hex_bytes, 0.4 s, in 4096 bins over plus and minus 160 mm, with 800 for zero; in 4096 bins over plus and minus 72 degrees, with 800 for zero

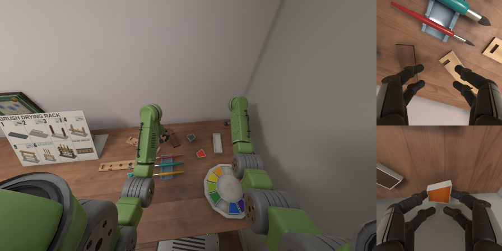R 342 644 510, 35 94 3, -7 -1 100, 41, tips 18 -28 147, 18 29 146, -18 16 143, -18 -15 143. L -180 624 433, -7 99 13, -87 0 -49, 60, tips 18 38 146, 18 -39 146, -18 -38 146, -18 37 146. Base. Camera 710, 0 75 66, 100 0 0

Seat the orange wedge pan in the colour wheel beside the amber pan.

9AD4986388157F481AC948007CD80780085481180084B8148007AD8137E88297FF7888154D5843800800800800800800800800800800800800800800800
